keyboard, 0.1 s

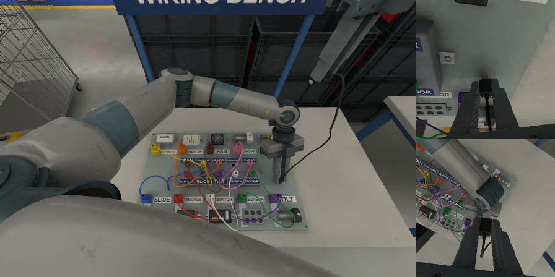R 244 225 310, 0 100 0, 93 0 38, 19. L 266 610 212, 13 85 -50, 96 1 26, 19. Base. Head 19 57. Camera 644, 0 84 54, 100 0 0

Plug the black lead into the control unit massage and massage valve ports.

R> d9 f6 w1 k1 e1 x19 L> a1 r12 w1 x18
